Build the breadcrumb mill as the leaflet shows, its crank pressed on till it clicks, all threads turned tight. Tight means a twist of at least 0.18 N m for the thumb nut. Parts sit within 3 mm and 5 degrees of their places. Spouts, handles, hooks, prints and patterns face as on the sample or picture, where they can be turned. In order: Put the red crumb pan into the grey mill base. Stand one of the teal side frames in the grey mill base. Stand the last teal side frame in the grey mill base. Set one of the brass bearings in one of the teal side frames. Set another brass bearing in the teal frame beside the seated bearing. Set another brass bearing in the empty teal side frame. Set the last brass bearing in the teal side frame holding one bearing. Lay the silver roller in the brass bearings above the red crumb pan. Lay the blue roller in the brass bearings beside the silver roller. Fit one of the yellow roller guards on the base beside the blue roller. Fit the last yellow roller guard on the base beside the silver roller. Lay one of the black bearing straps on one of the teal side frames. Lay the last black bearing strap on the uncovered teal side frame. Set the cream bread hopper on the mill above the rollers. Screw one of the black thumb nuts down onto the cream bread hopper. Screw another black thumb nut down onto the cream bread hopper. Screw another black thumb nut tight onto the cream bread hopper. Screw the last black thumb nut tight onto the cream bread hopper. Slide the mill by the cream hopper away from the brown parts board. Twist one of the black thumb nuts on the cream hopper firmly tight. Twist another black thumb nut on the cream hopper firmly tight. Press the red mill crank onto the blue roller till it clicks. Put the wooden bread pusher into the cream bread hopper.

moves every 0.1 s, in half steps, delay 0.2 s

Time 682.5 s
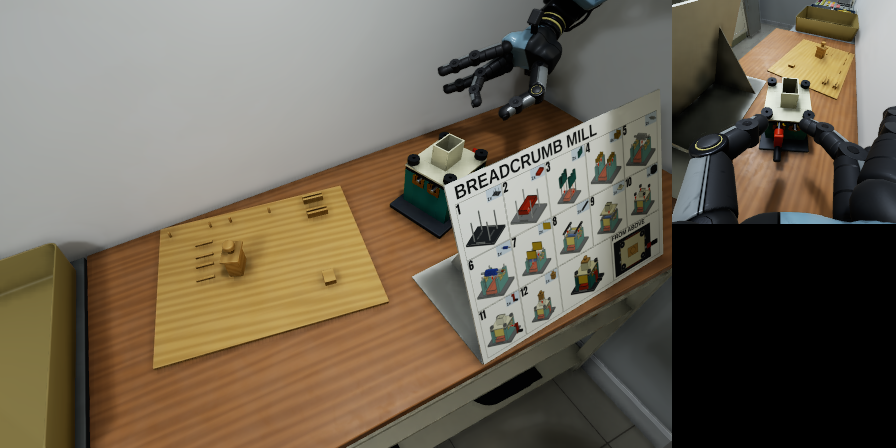C548 R575610428438550440430499572042t500466676i530625657m500531678r470622659e608520368

R376506445523478484500
R376510445523478484500
R376510445524480484500
R376510445524480484500
R376510445526478485500
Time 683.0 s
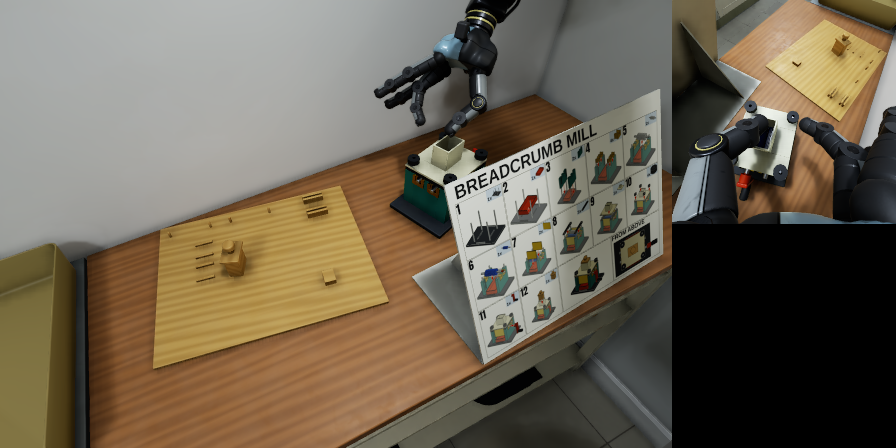C548 R543611413458570442418498557042t500466676i530625657m500531678r470623659e583496359

R374512444527478488500e405452447
R375510443526480490500e407458444
R377510441526480490500e411466443
R376512443526480492500e415472441
R376512443527478492500
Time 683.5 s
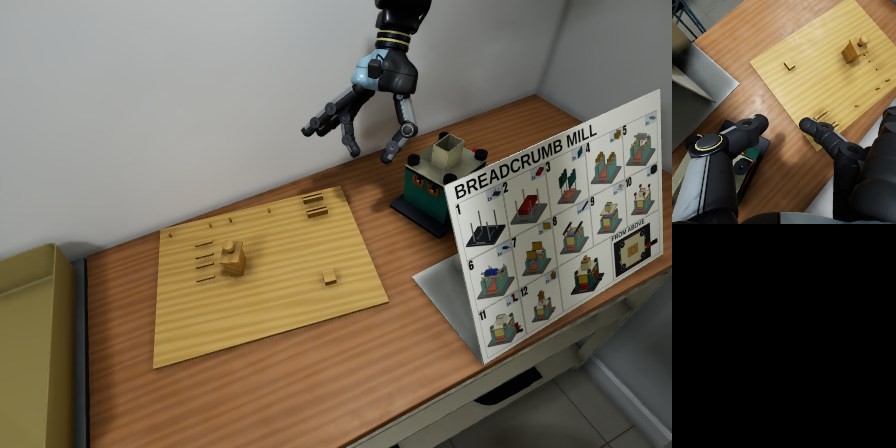C548 R510614399478586454408498540042t500466676i530625657m500531678r470623659e558483346

R375510442529478493500
R375510441528480495500
R377512441528480497500
R378516444528480497500
R379518442527480499500
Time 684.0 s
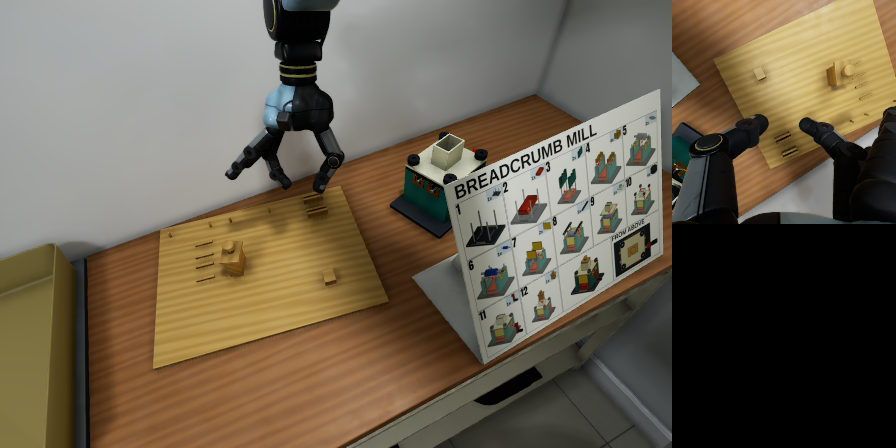C548 R477618383492596474402497520042t500466676i530625657m500531678r470623659e535478330

R390522447526482501500
R410528456522484501500e432516442
R435532469517488501500r500503497e444520458
R461536480511492500500
R484530493
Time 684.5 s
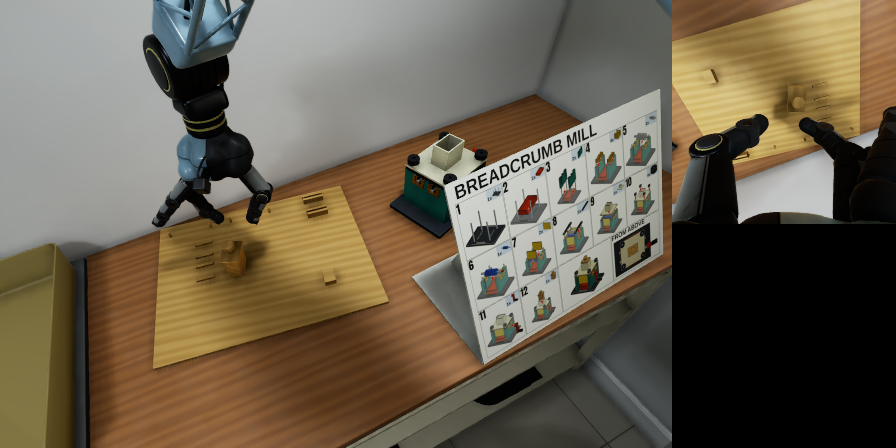C548 R447624370496600495400496502042t500466676i530625657m500531678r470623659e515480313

R496524498
R498512499
R500504500
hold
hold
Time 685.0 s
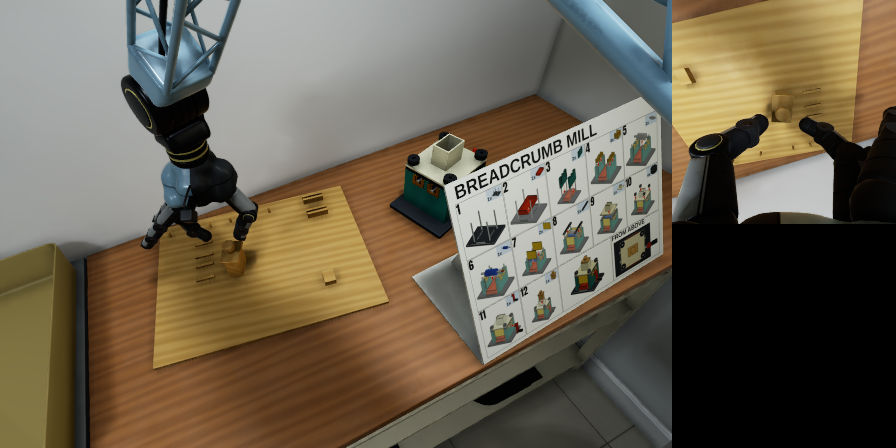C548 R441631367496600500400496498042t500466676i530625657m500531678r470622659e509485311

hold
hold
R502510501
R501522503500502500500
R501532503
R499534502
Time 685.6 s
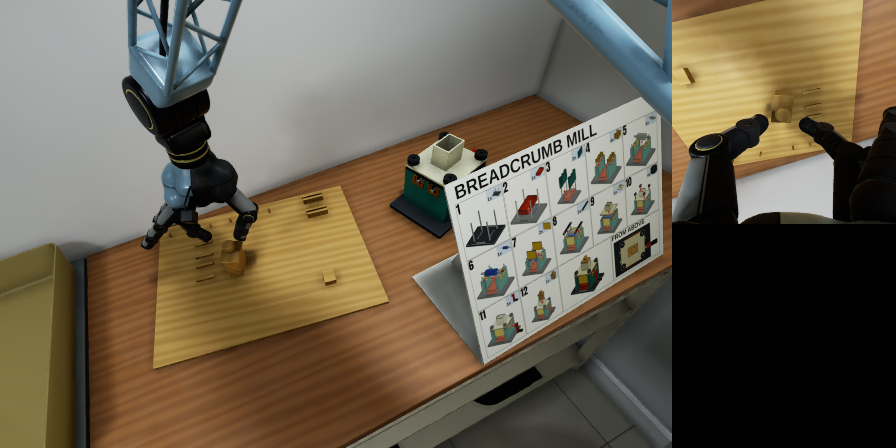C548 R441632367496600500400496498042t500466676i530625657m500531678r470622659e509485312

R500526500
R500516500
R502508501
hold
hold
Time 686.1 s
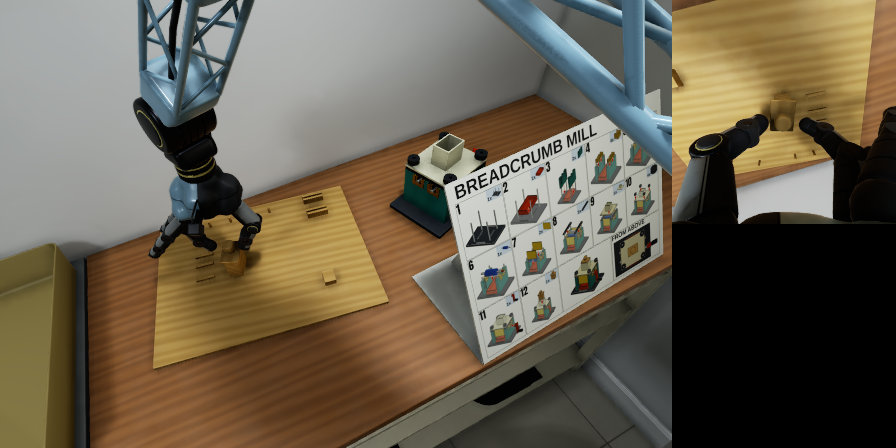C548 R441639368496600500400496499042t500466676i530625657m500531678r470622659e507490314

hold
R500500500t500504500m500497500r500502498
Rt500506500m500495500
Rm500495500
Rt500506500m500495500r500503497
Rt500506500m500495500
Rt500506500m500495500
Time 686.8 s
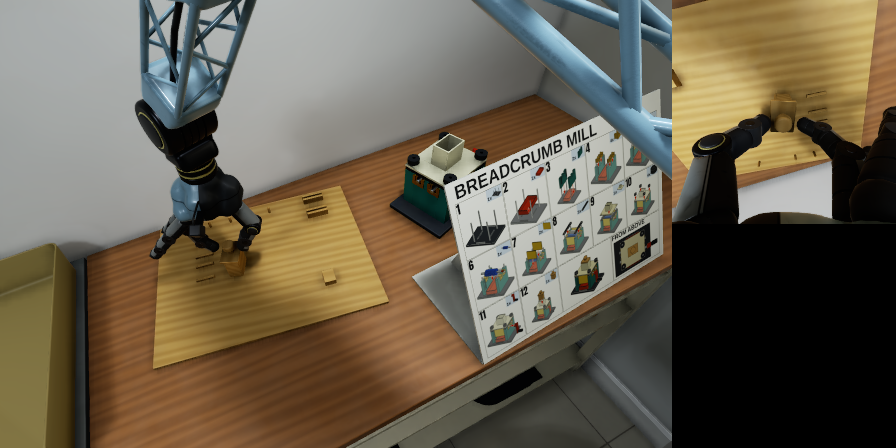C548 R441639368496600500400496499032t500471676i530625657m500527678r470621660e507490314

Rt500506500m500495500
Rt500506500m500495500
Rt500501500m500499500
Rt500505498i500498502m500491497r500503498
Rt500510495i500493506m500483493r500499501
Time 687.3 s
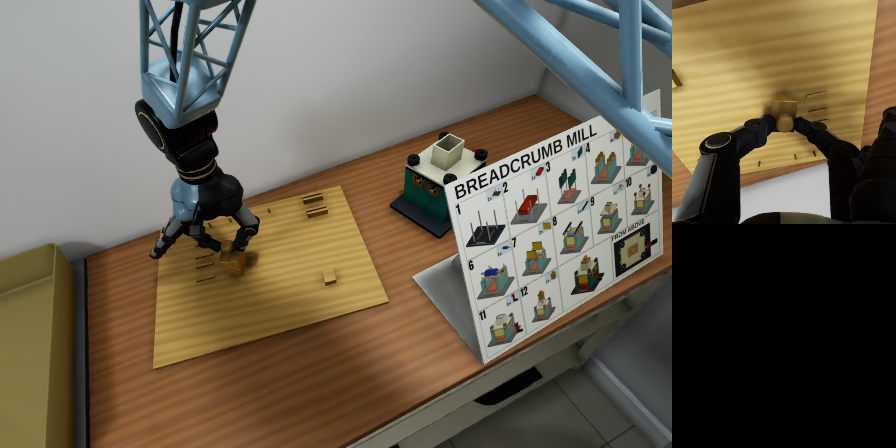C548 R441639368496600500400496499021t500478677i530625657m500522679r470621661e507490314

Rt500515494m500477491r500494504
R500500500i500492506m500479491r500492506
Ri500492506m500478491r500492506
Ri500492506r500492505
Ri500492505r500492505
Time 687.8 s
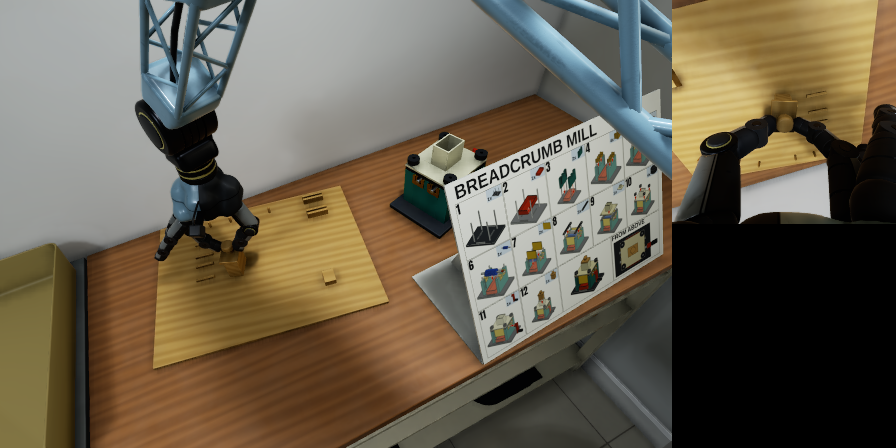C548 R441640368496600500400496499018t500479676i530616664m500520678r470615665e507490314

Ri500492505r500492505
Ri500492505r500492505
Ri500492505r500492505
R500494500i500493504r500492504
R501484498
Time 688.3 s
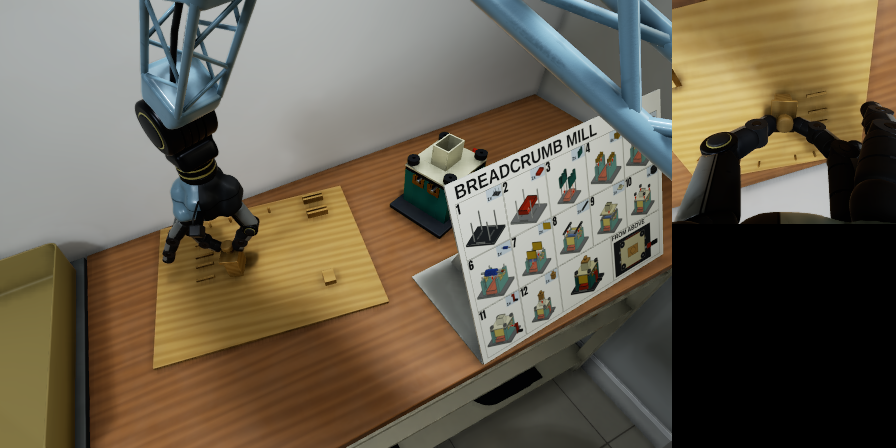C548 R441640368496600500400496499018t500479676i530605672m500520678r470604672e507490314

R510474502502502501500
R525470509500506500500i500498501r500497501
R548466519499510502500
R573462528499516502500
R594456535500520500500
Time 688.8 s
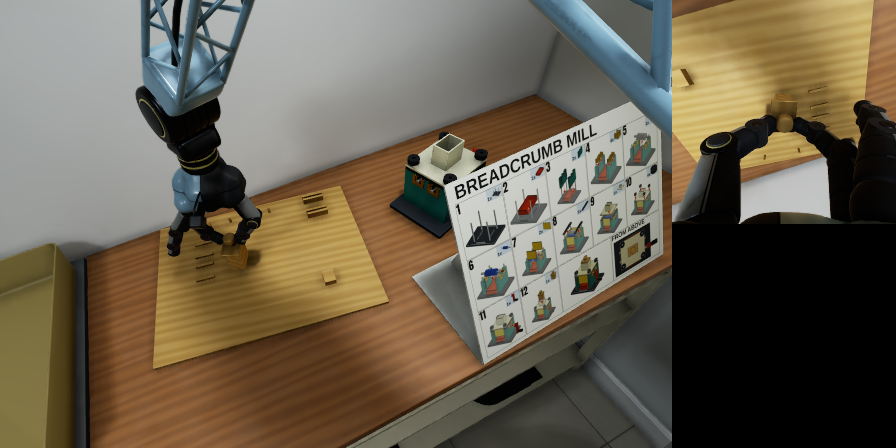C548 R446633370495600500400495503018t500479676i530599675m500520678r470595676e511484313

R609452539499522497500
R617450543498524499500e559448500
R620450546498526499500e560450498
R619450544498524499500
R618452545499524497500
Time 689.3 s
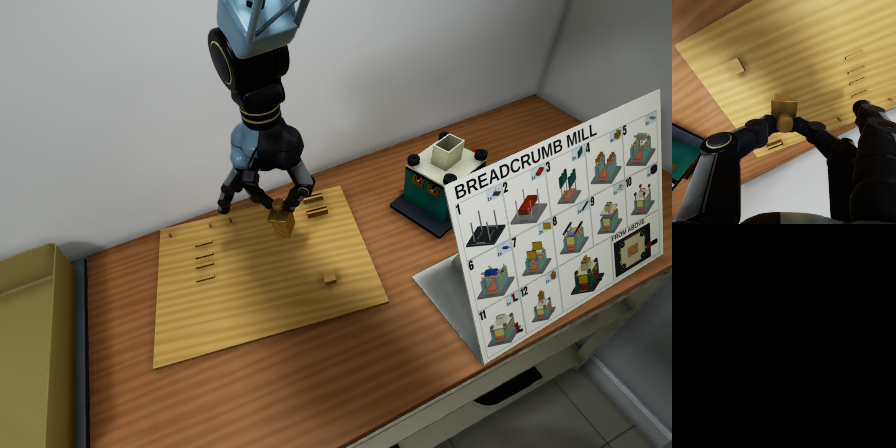C548 R472622379495600501403495522018t500479676i530598675m500520678r470595676e524472314

R620452546501524498500
R619450544501526498500
R619450544498526499500
R618450545498524499500
R618452545501524498500
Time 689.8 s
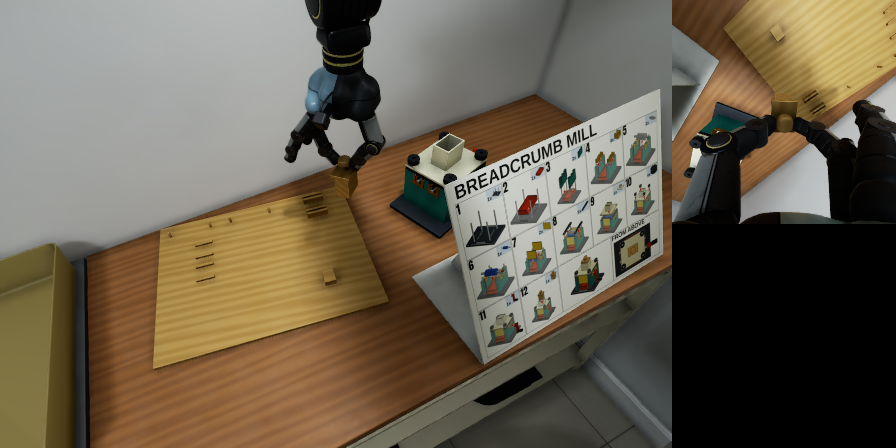C548 R507607392496600502411495546018t500479676i530598675m500520678r470595676e545459314

R619452544501524498500e544478495
R617454543498524499500e540484498
R616458545498524499500
R607470541499524497500
R590482533501520498500
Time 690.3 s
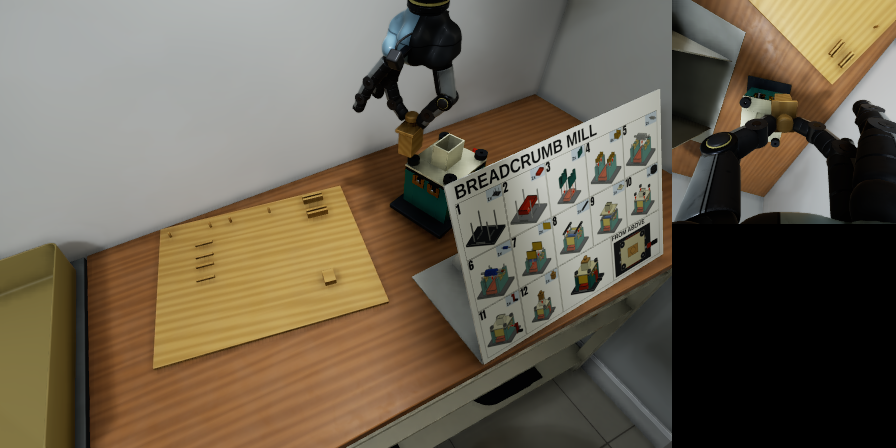C548 R536596403496600502423495563018t500479676i530598675m500520678r470595676e556454313

R562502523500514500500
R537520514500508500500
R516526507
R505522502
R500512500
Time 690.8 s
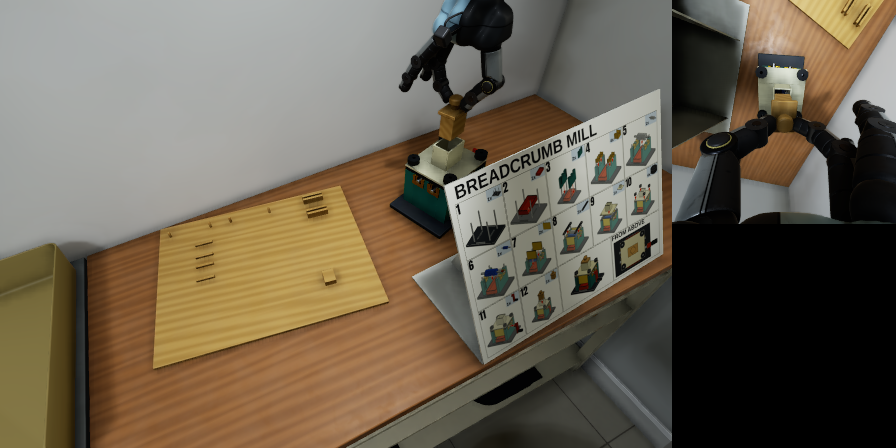C548 R554595410496600503432496573018t500479676i530598675m500520678r470595676e563454317

hold
hold
hold
hold
hold
hold
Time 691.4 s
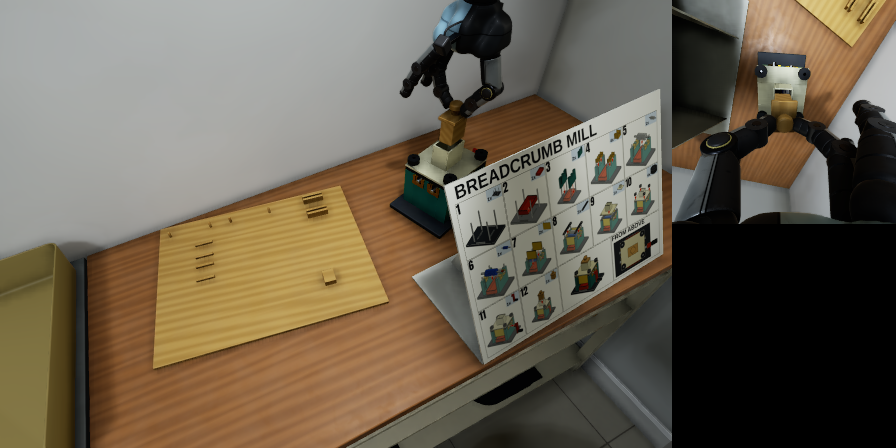C548 R554598410497600503432496573018t500479676i530598675m500520678r470595676e563455319

hold
R500500500
R498502499500498500500
R497502497
R497500497500498500500
R498500499500498500500
R500500500
R500502500
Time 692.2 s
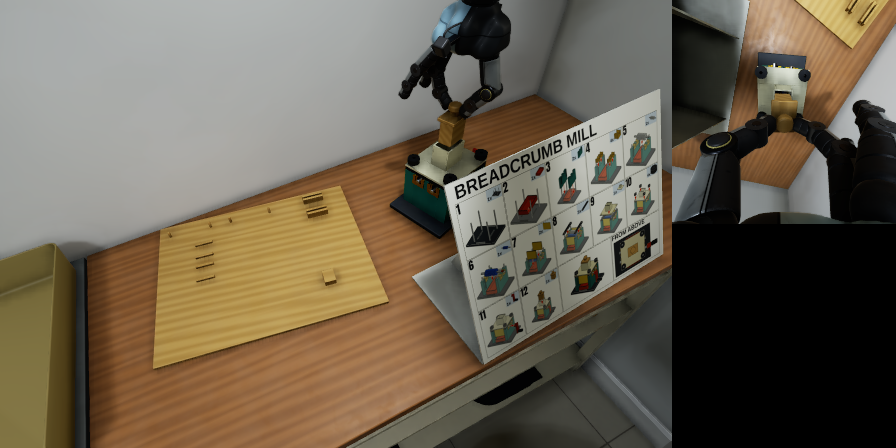C548 R554598410497600503431496572018t500479676i530598675m500520678r470595676e562455319

R500506500
R500510500
R500512500
R501512498
R501510498
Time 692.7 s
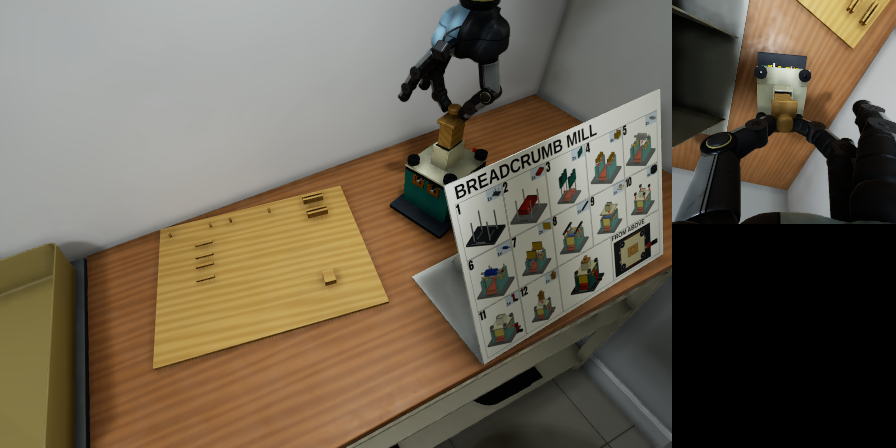C548 R554600410497600503431496572018t500479676i530598675m500520678r470595676e562456319

R500510500
R500512500
R500512500
hold
hold
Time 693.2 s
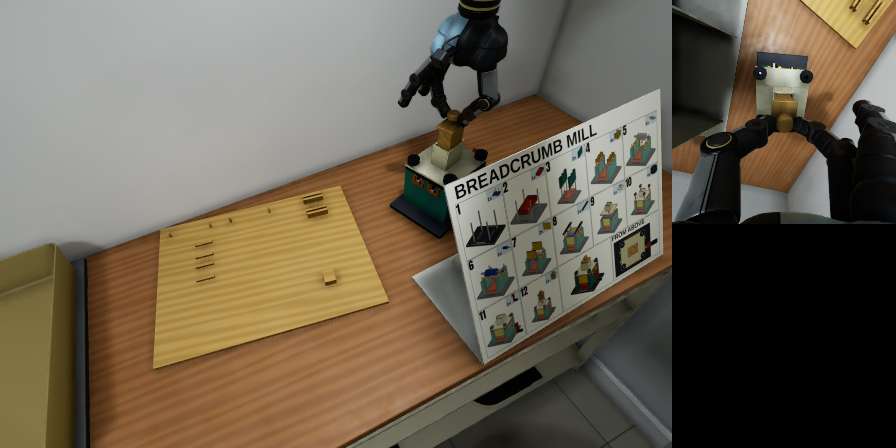C548 R554603410497600503431496572018t500479676i530598675m500520678r470595676e562457321

hold
R501510498
R501522498
R500532500500498500500
R502534501
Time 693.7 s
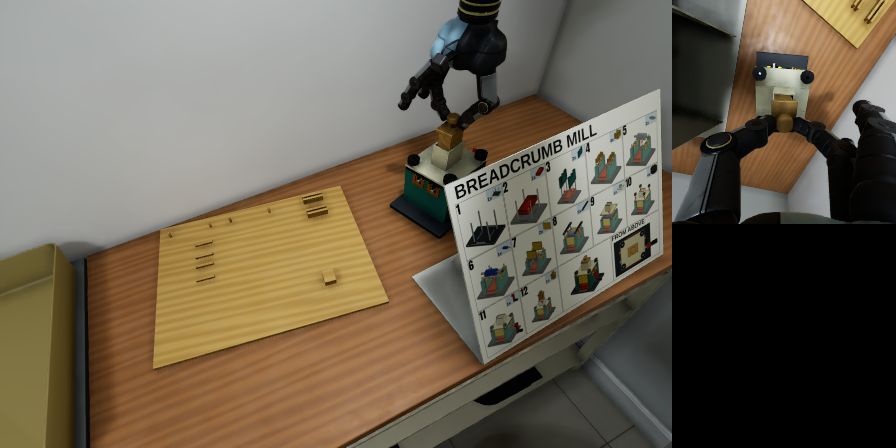C548 R554605410497600503431496572018t500479676i530598675m500520678r470595676e562458322

R503528499
R501518498499500502500
hold
hold
hold
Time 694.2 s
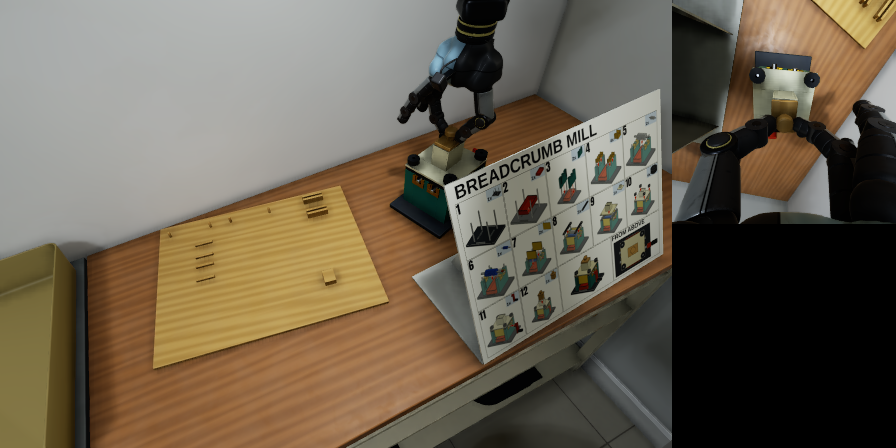C548 R554612409496600502430496572018t500479676i530598675m500520678r470595676e562461326

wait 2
R500500500t500507497m500489496
Rt500501500m500499500
Rt500499500m500501500
hold
Rt500499500m500500499
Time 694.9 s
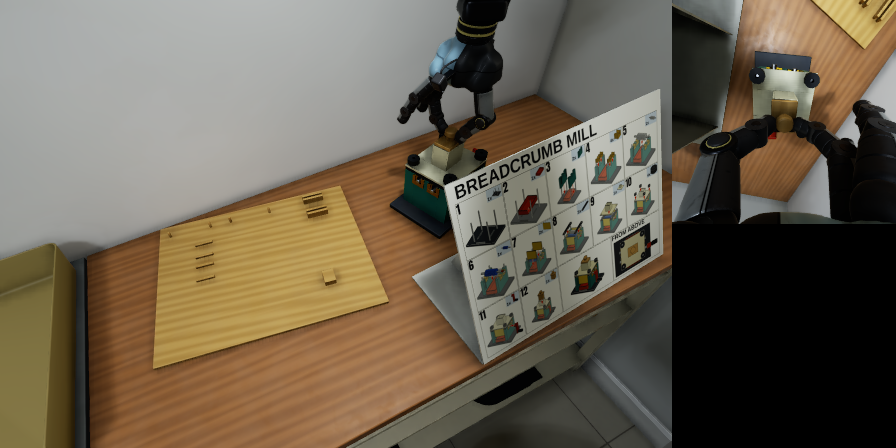C548 R554612410496600502430495572019t500478676i530598675m500521678r470595676e562461326

Rt500499500m500501500
Rt500495500i500502499m500505500r500502499
Rt500492499i500514492m500507500r500515492
Rt500494500i500516490m500505500r500517491
Ri500515490m500501500r500516490
Ri500512491r500515489
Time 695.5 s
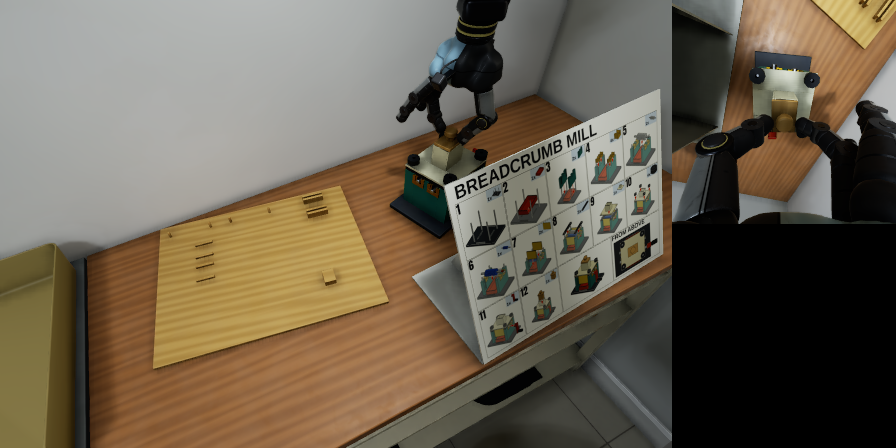C548 R554612410496600502430496572032t500472676i530605672m500527678r470602672e562461326

Ri500511491m500499500r500513490
Ri500509493r500509493
R500498500r500506496
R500494500
R500486500
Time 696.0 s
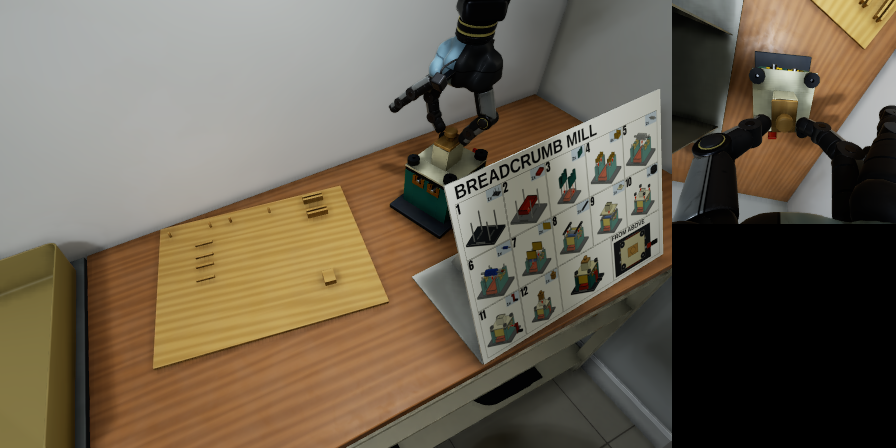C548 R554612410496600502430496572034t500470676i530623658m500527678r470622659e562461326

R501478503
R503470508497500501500
R508478521495500502500
R514498539491502505500
R520526559488502508500
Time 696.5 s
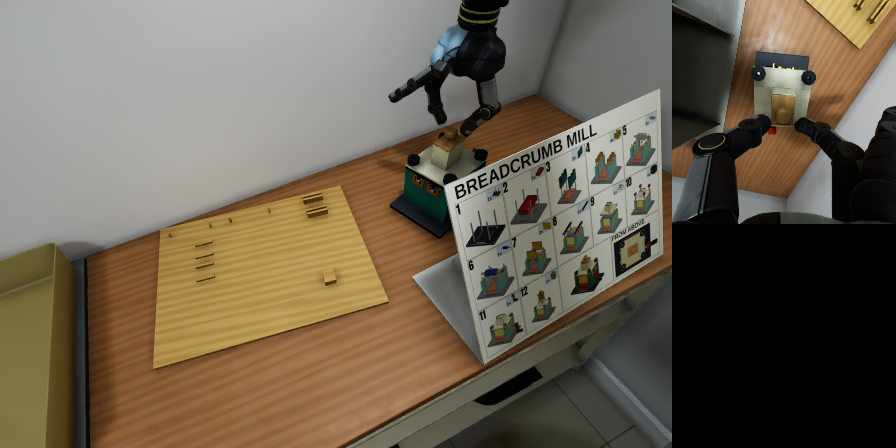C548 R554607411495600501430496572034t500470676i530624657m500527678r470624657e563460324

R524548574487502510500e520572583
R527566577486502511500e523588591
R525578572486502511500
R521580557490502509500
R513576534494502504500
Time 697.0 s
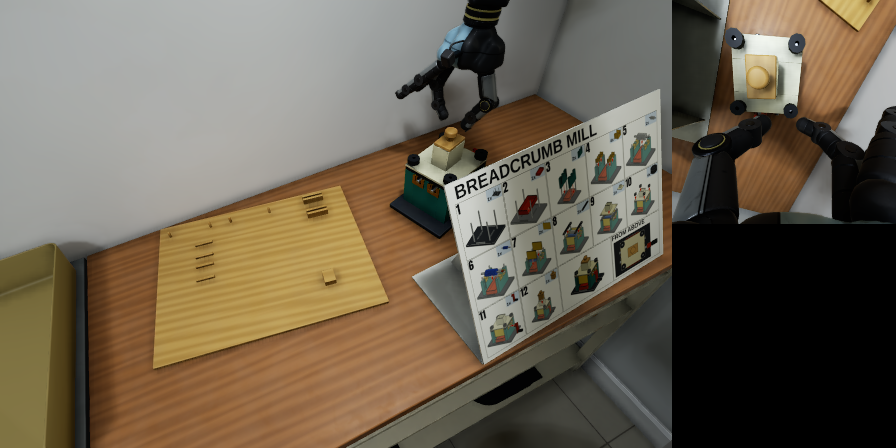C548 R559617428488599489432499573034t500470676i530624657m500527678r470624657e567475342

R504562515
R500546504501500503500
R502530501
R502520501
R500510500
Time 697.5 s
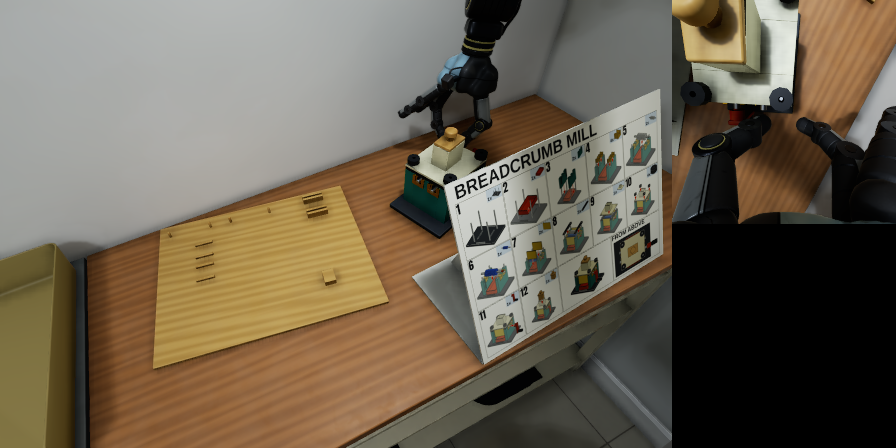C548 R562634434484598485432501573034t500470676i530624657m500527678r470624657e572492355

hold
hold
hold
hold
hold
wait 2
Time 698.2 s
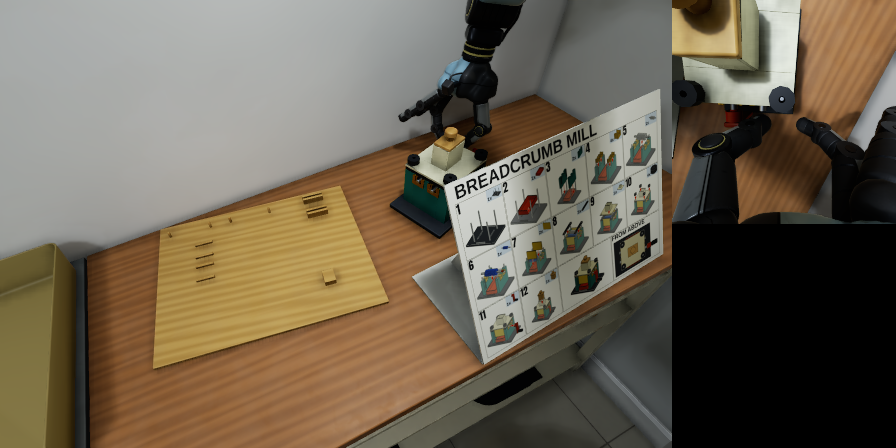C548 R562636434484598485432500573034t500470676i530624657m500527678r470624657e572494356

R498500499
R497500497
R497500497
R495500496
R495500496
R495498496
R495498496501502498500
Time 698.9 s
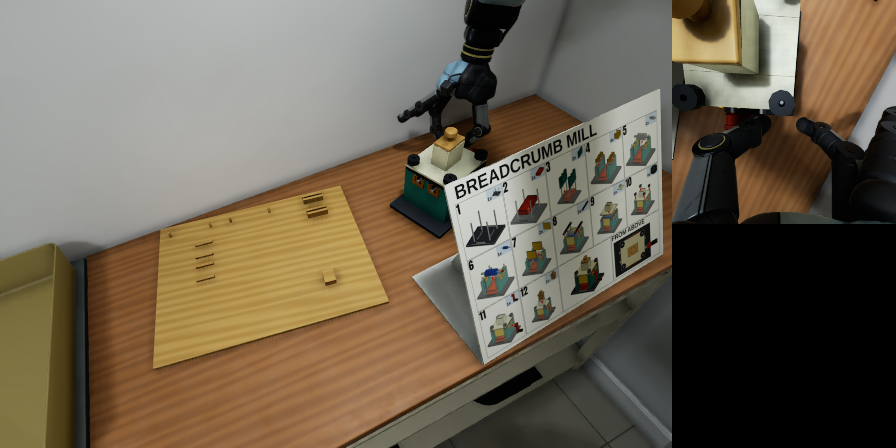C548 R561636434484598485432500573034t500470676i530624657m500527678r470624657e572493356

R495500496
R497500497500500500500
hold
hold
hold
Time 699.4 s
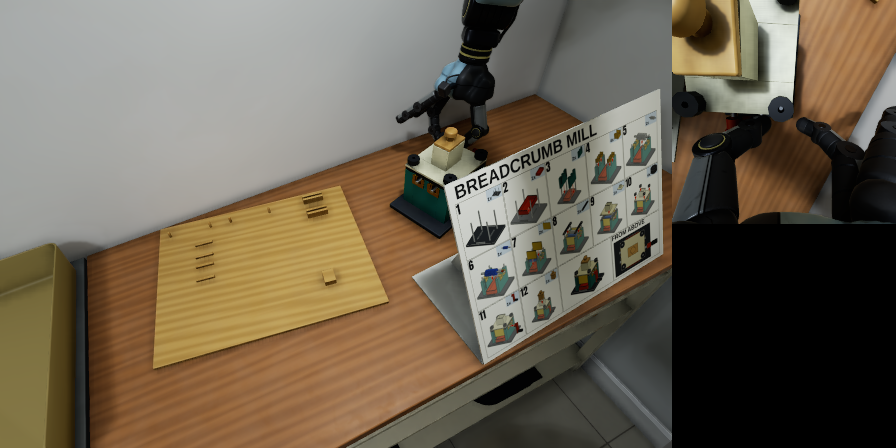C548 R560636433485598486433500574034t500470676i530624657m500527678r470624657e571493355

R505498504
R509490509
R508466506
R504438502
R501410498
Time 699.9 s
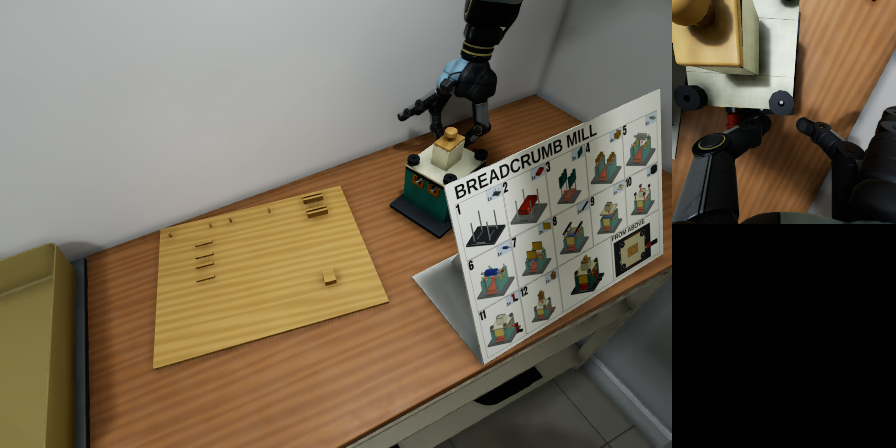C548 R561635434485598485433500574034t500470676i530624657m500527678r470624657e571493356

R497394497
R488396482501500498500e485436450
R473410462502500495500
R452432435506500492500
R437454415509498491500
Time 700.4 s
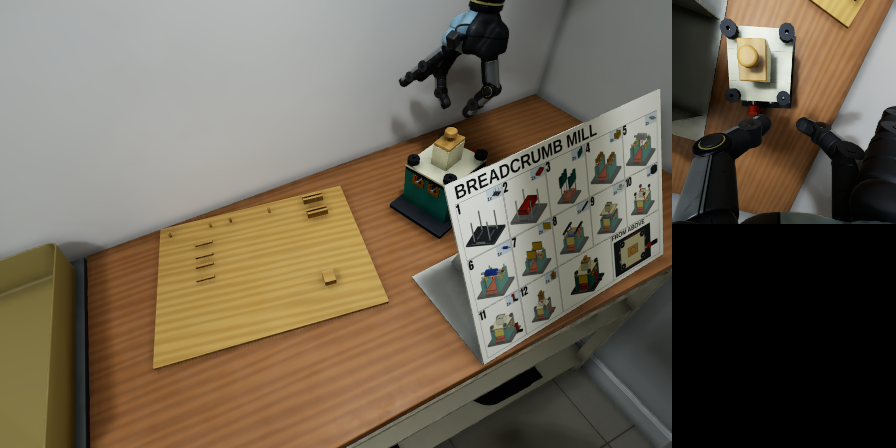C548 R560610431485598487433500574034t500470676i530624657m500527678r470624657e571479346

R430480401509498489500
R429502399508500486500
R434534407507500488500
R443560422507500490500
R460586443505500493500
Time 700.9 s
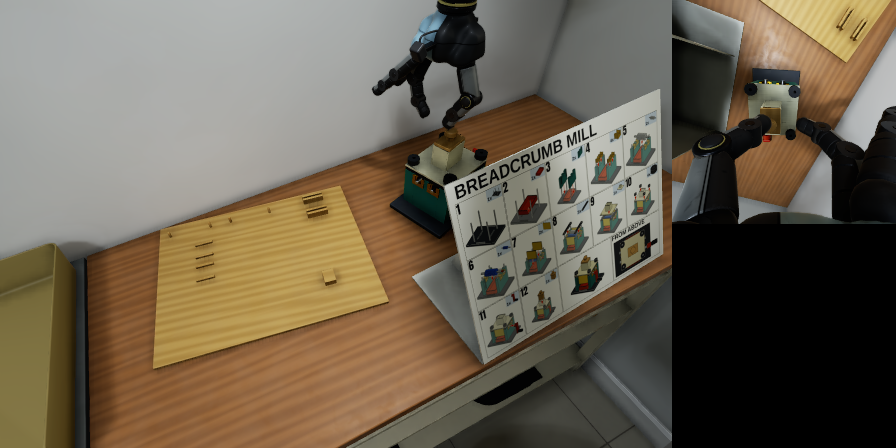C548 R543603408495600495433500574034t500470676i530624657m500527678r470624657e560461325

R473602462504500495500
R485598480
R493582490
R499560497
R501542498e487526520
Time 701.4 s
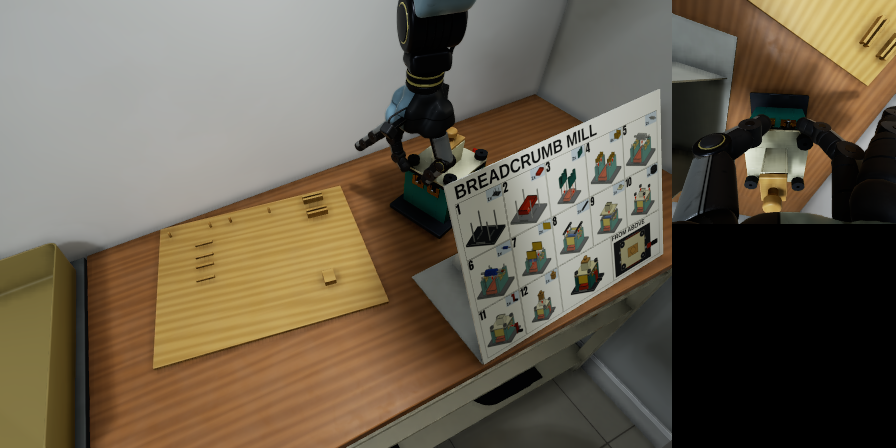C548 R535629396500600499433501574034t500470676i530624657m500527678r470624657e547468327

R500526500
R500516500
R502506501
hold
hold
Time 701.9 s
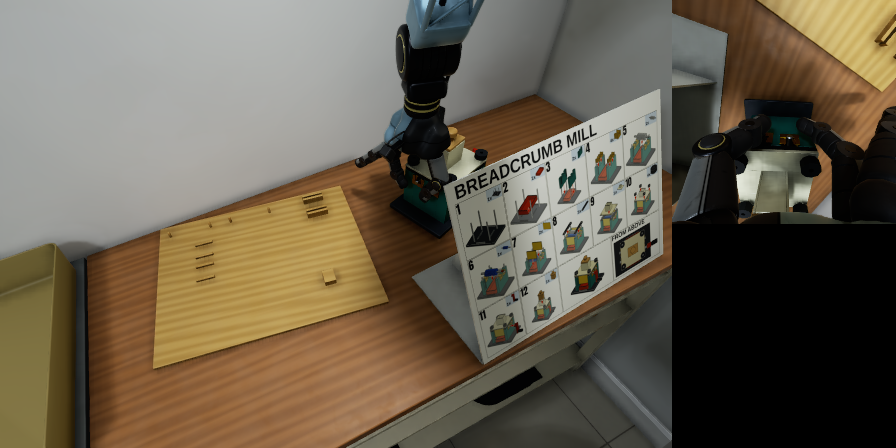C548 R535636396500600499433501574034t500470676i530624657m500527678r470624657e545472330

hold
R500500500
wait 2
R502500501
R504500502
R505500504
R506500507
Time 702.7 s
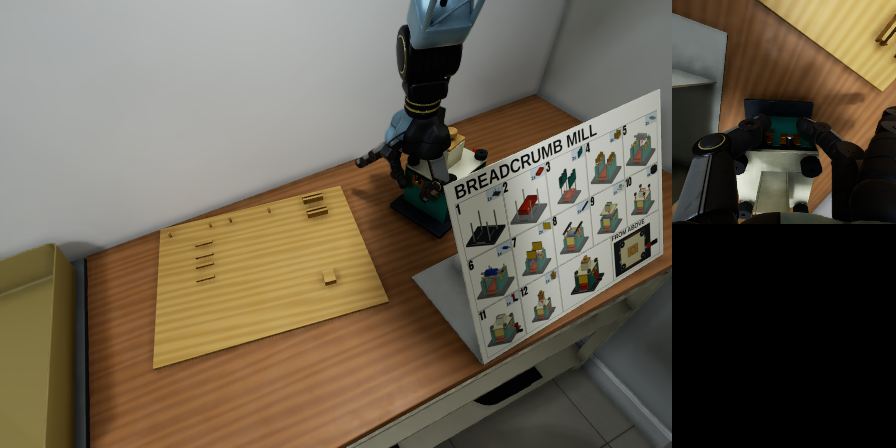C548 R535636396500600499433500574034t500470676i530624657m500527678r470624657e546472331

R506500507
R505500504
R503500503501498498500
hold
R500500500
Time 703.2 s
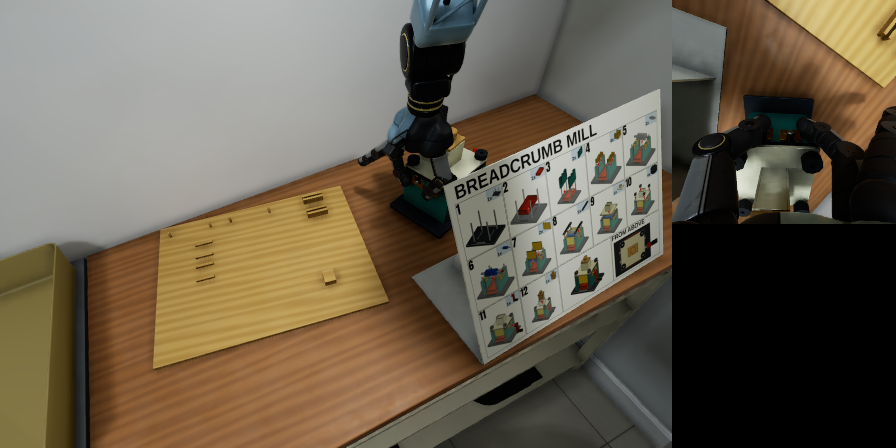C548 R536636397500600499433500574034t500470676i530624657m500527678r470624657e546473331

hold
hold
R496494494497502501500
R491486490
R492466492
R497444497
